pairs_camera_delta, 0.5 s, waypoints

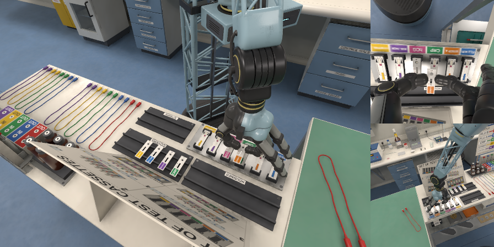R 168 76 606, 11 67 73, 86 30 -40, 13, tips 0 -21 158, 30 115 164, 0 15 160, -30 115 164. Camera 565, -5 -65 -75

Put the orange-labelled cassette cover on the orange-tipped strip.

position x=+56 y=+12 z=-4 rotation rx=-0.1 ry=+0.1 rz=-0.2 grip=-2 thumb thumb_x=+0 thumb_y=+1 thumb_z=+0 index index_x=+0 index_y=+1 index_z=-1 middle middle_x=+0 middle_y=-1 middle_z=+0 ring ring_x=+0 ring_y=+1 ring_z=-1
